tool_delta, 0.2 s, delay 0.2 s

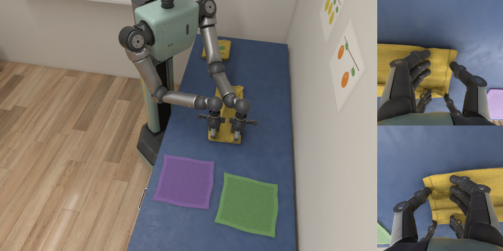R 147 1262 1003, 3 100 0, 17 -1 99, 39, tips 0 -29 145, 23 28 147, 0 27 147, -23 28 147. L 272 1259 983, -2 100 0, -18 -1 -98, 39, tips 0 29 145, 23 -28 147, 0 -27 147, -23 -27 147. Base. Camera 2071, 0 77 64, 100 0 0

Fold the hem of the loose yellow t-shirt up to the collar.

R501500510500500500501t500501500i500500500m500500500r500499500 L500500510500500500501t500500500i500500500m500500500r500500500 B500500500
